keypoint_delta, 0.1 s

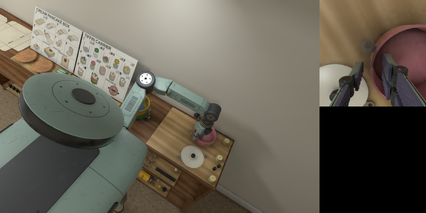R 369 976 546, 0 100 0, 86 1 51, 30. Base. Camera 1037, 12 79 60, 99 -15 0

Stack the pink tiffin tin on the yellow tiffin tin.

R500518499500500500500500500 B500500500
